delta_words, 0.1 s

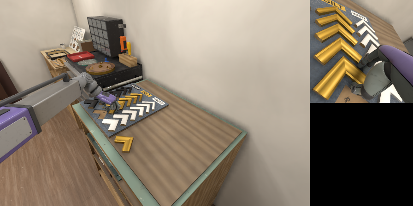R -254 551 731, -1 100 0, 100 1 2, 40, tips 16 20 123, 22 75 123, 4 77 124, -8 31 78, -18 32 70. Base. Camera 590, 0 57 82, 100 -1 0

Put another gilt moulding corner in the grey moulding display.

R up 2 close 2t499500500i501500500m502499499r499500500l501500500 B500500500
